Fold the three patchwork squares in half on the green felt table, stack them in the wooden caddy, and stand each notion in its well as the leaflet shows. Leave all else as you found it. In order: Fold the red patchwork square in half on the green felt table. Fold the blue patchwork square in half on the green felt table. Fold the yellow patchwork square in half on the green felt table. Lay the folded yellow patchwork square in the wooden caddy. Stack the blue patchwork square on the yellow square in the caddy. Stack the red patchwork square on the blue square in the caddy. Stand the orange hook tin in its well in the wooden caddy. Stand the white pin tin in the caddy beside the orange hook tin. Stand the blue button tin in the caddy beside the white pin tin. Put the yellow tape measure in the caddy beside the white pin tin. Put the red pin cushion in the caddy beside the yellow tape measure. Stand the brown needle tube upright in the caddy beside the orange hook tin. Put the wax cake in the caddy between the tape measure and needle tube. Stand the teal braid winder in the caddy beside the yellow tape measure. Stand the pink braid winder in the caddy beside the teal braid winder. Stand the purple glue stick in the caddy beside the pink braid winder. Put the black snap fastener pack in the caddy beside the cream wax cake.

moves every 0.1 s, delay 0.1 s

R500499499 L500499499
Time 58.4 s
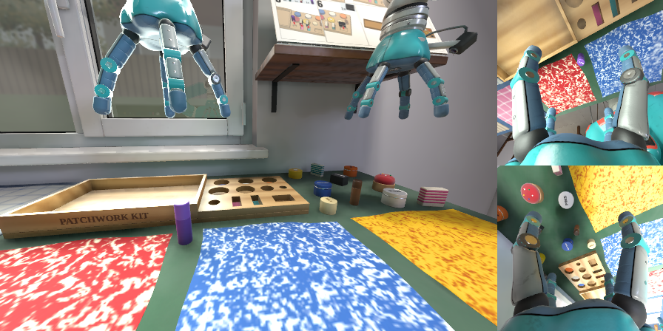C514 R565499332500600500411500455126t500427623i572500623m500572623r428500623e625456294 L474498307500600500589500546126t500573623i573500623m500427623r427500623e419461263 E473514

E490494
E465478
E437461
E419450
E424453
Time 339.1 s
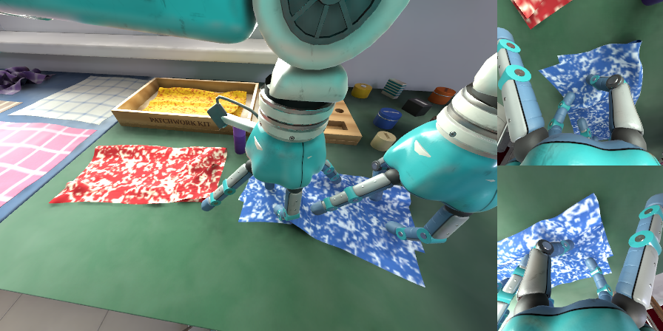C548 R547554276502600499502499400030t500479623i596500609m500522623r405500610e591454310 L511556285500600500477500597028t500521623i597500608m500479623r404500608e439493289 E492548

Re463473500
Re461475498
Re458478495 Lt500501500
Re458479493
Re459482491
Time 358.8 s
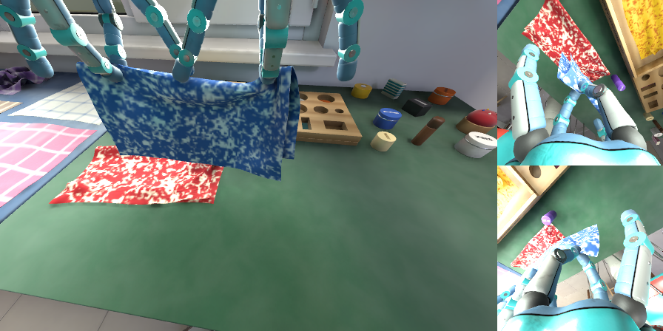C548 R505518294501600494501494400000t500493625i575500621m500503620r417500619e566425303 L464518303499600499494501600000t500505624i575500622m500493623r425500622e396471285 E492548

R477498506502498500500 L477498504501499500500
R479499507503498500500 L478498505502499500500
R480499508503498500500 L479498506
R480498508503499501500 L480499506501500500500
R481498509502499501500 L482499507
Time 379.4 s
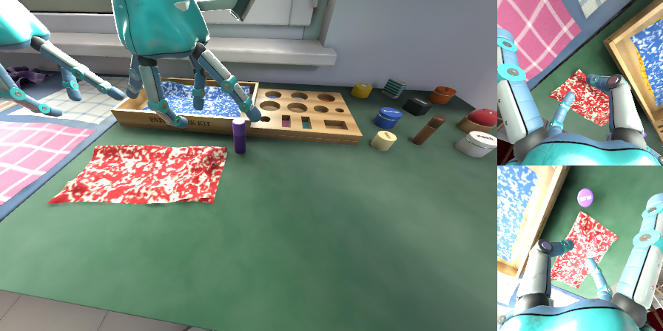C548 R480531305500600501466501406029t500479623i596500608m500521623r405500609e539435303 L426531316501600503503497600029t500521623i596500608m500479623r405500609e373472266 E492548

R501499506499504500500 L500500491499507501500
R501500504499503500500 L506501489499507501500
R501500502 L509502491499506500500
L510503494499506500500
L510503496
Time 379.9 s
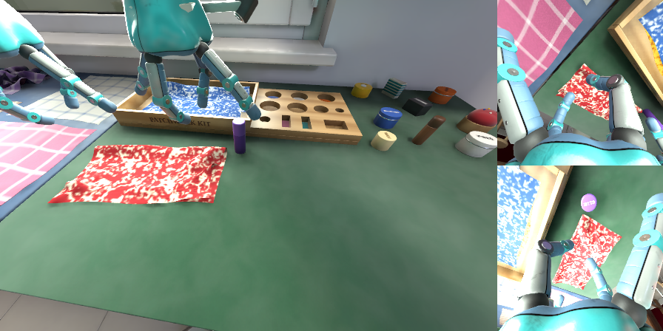C548 R480531307500600500462500408029t500479623i596500608m500521623r405500609e540437304 L428532312500600501515499599029t500521623i596500608m500479623r405500609e372472265 E492548

R500498499 L510502497500502500500
L511502497500502500500
L511502498
L511502499
L510502500
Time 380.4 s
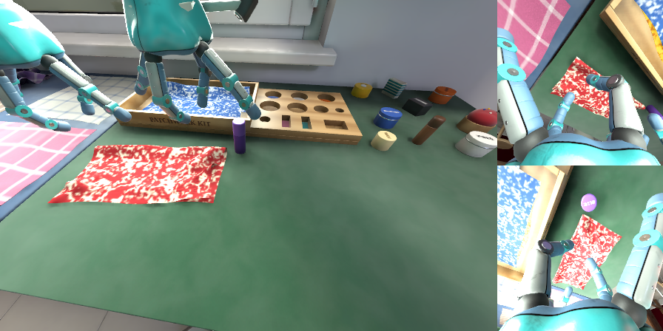C548 R480531307500600500462500408029t500479623i596500608m500521623r405500609e540437304 L434534311500600500519500598029t500521623i596500608m500479623r405500609e375474268 E492548

L509501501
L508501500
L505500500
hold
hold
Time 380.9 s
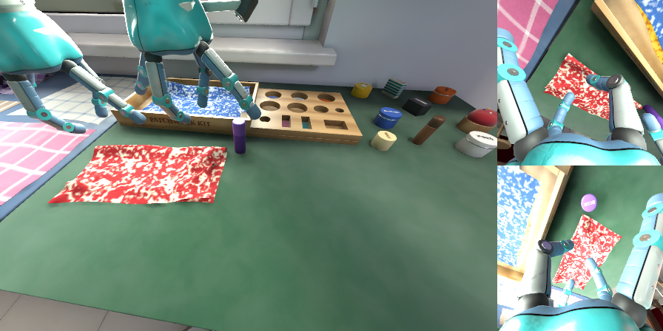C548 R480531307500600500462500408029t500479623i596500608m500521623r405500609e540437304 L438535311500600500519500598029t500521623i596500608m500479623r405500609e378476270 E492548

hold
R500501499501501500500 L500501499t500504500m500496500
R499504499502501500500 L500503499
R499507500503501500500 L500505499
R500509500 L500507499
R500510500502501500500 L501509499500499500500
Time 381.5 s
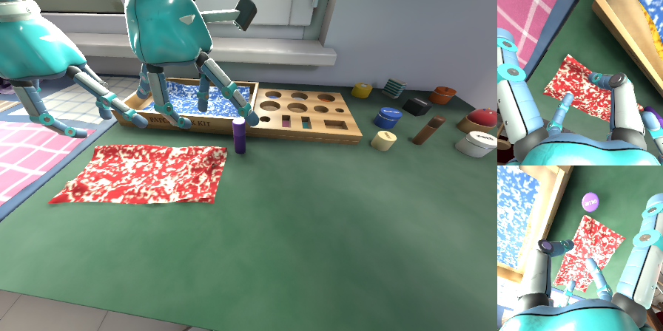C548 R480534308500600503460503408029t500479623i596500608m500521623r405500609e539437304 L438537311500600500519500598036t500525623i596500608m500475623r405500609e378477270 E492548

R499512500503501500500 L501509500
R499513500 L500510500
R500513500 L500511499
R500513500 L500511499
R500514500 L500510500
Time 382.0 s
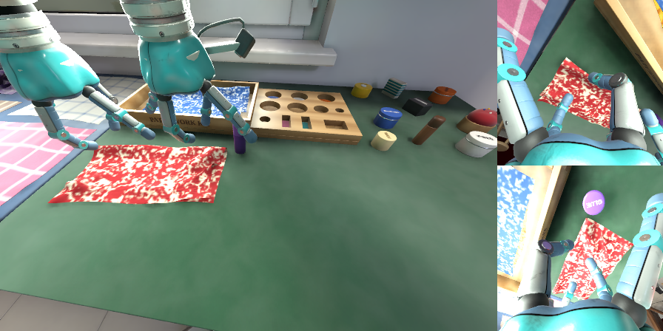C548 R479541308501600505459505409029t500479623i596500608m500521623r405500609e536441303 L438544311500600500518500598037t500525623i596500608m500475623r405500609e378480270 E492548

R500513500 L500510500
R500512500 L501510499
R500511500 L501508499
R500509500 L500507500
R500507500 L499505500
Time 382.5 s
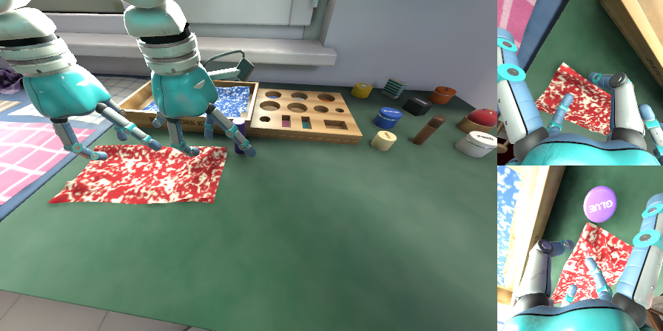C548 R479549308501600505459505409029t500479623i596500608m500521623r405500609e534446304 L438549312500600500518500598037t500525623i596500608m500475623r405500609e379483270 E492548

R500506499 L500504499
hold
hold
R500498500
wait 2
R500500499 L500499499
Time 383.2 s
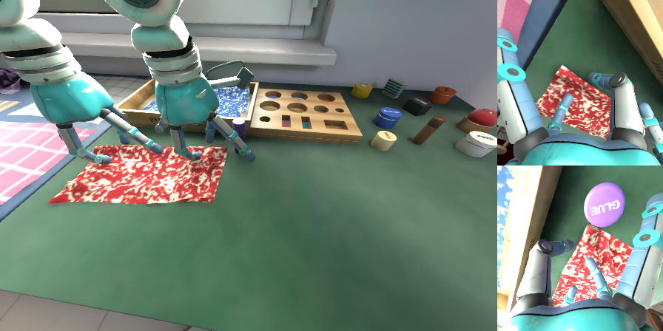C548 R479551308501600505459505409029t500479623i596500608m500521623r405500609e533449304 L438551312500600500518500598037t500525623i596500608m500475623r405500609e380485270 E492548

L500500499
R500501499 L500501499
R500501500 L500501500
hold
hold
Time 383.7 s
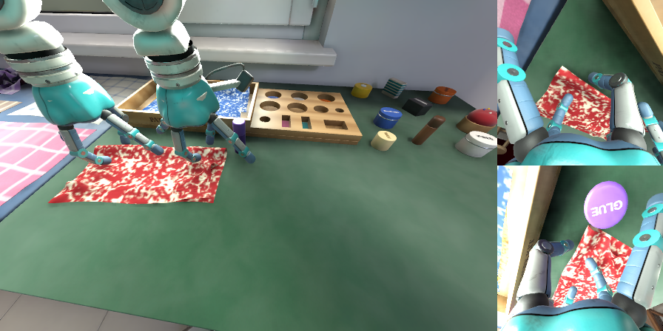C548 R479552308501600505459505409029t500479623i596500608m500521623r405500609e533449304 L438552312500600500518500598037t500525623i596500608m500475623r405500609e380485270 E492548

L500500499
hold
hold
R500500499
hold
R500501500 L500501499
R500501500 Lm500500501
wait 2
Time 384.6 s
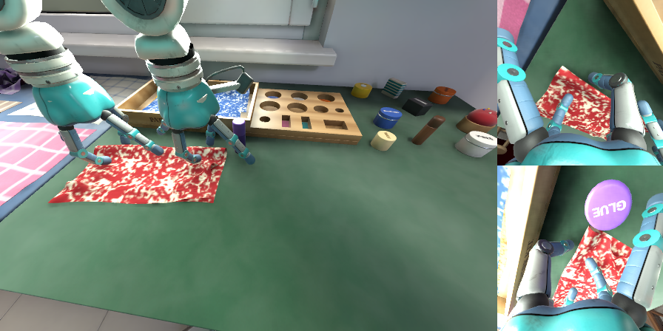C548 R479553308500600505459505409029t500479623i596500608m500521623r405500609e533450304 L438552312500600500518500598036t500525623i596500608m500475623r405500609e380485270 E492548

L500501500500500500500
R501501500m500501501
L500500500
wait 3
Rt500505500m500496501r499500499 Lt500495500m500505500r499500499
R500501499 L500501499
Rt500505500m500496500 Lt500495500m500505500
